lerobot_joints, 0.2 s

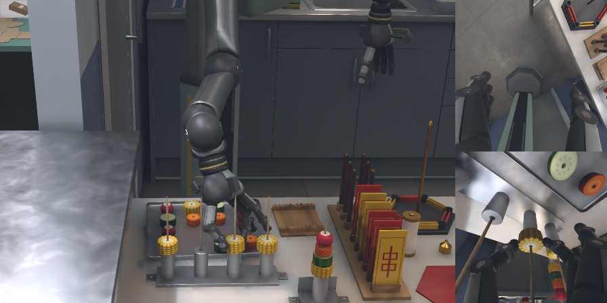R joints 30 28 64 54 -22 -76 -125, 497 -757 96, 40 -8 -91, 20 98 0, 37, tips 0 -29 145, 23 78 145, 0 26 146, -23 79 144. L joints 113 -1 -115 93 -63 21 -85, 481 -61 280, 0 0 -100, 0 -100 0, 126, tips 0 76 145, 23 -74 147, 0 -74 147, -23 -74 147. Torso joints 839. Base. Camera 1195 -1807 855, -52 75 -41, 82 57 2
{"right_j1.pos": 29.5, "right_j2.pos": 28.3, "right_j3.pos": 63.9, "right_j4.pos": 53.7, "right_j5.pos": -21.9, "right_j6.pos": -76.3, "right_j7.pos": -125.1, "right_grip.pos": 29, "right_thumb_x.pos": 0.0, "right_thumb_y.pos": -28.7, "right_thumb_z.pos": 144.8, "right_index_x.pos": 23.0, "right_index_y.pos": 77.8, "right_index_z.pos": 144.7, "right_middle_x.pos": 0.0, "right_middle_y.pos": 25.8, "right_middle_z.pos": 146.5, "right_ring_x.pos": -23.0, "right_ring_y.pos": 78.8, "right_ring_z.pos": 144.5, "left_j1.pos": 112.8, "left_j2.pos": -1.4, "left_j3.pos": -115.4, "left_j4.pos": 93.4, "left_j5.pos": -62.7, "left_j6.pos": 21.1, "left_j7.pos": -85.1, "left_grip.pos": 100, "left_thumb_x.pos": 0.0, "left_thumb_y.pos": 75.7, "left_thumb_z.pos": 144.9, "left_index_x.pos": 23.0, "left_index_y.pos": -74.1, "left_index_z.pos": 146.5, "left_middle_x.pos": 0.0, "left_middle_y.pos": -74.1, "left_middle_z.pos": 146.5, "left_ring_x.pos": -23.0, "left_ring_y.pos": -74.1, "left_ring_z.pos": 146.5, "t1.pos": 838.7, "forward.pos": 0.0, "left.pos": 0.0, "turn_left.pos": 0.0}

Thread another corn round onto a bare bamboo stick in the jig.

{"right_j1.pos": 29.5, "right_j2.pos": 28.3, "right_j3.pos": 63.9, "right_j4.pos": 53.5, "right_j5.pos": -21.8, "right_j6.pos": -76.2, "right_j7.pos": -125.1, "right_grip.pos": 17, "right_thumb_x.pos": 0.0, "right_thumb_y.pos": -20.5, "right_thumb_z.pos": 143.1, "right_index_x.pos": 23.0, "right_index_y.pos": 77.7, "right_index_z.pos": 144.8, "right_middle_x.pos": 0.0, "right_middle_y.pos": 14.4, "right_middle_z.pos": 143.4, "right_ring_x.pos": -23.0, "right_ring_y.pos": 78.4, "right_ring_z.pos": 144.6, "left_j1.pos": 112.8, "left_j2.pos": -1.5, "left_j3.pos": -115.4, "left_j4.pos": 93.3, "left_j5.pos": -62.7, "left_j6.pos": 21.2, "left_j7.pos": -85.1, "left_grip.pos": 100, "left_thumb_x.pos": 0.0, "left_thumb_y.pos": 75.8, "left_thumb_z.pos": 144.8, "left_index_x.pos": 23.0, "left_index_y.pos": -74.1, "left_index_z.pos": 146.5, "left_middle_x.pos": 0.0, "left_middle_y.pos": -74.1, "left_middle_z.pos": 146.5, "left_ring_x.pos": -23.0, "left_ring_y.pos": -74.1, "left_ring_z.pos": 146.5, "t1.pos": 838.6, "forward.pos": 0.0, "left.pos": -0.1, "turn_left.pos": 0.0}
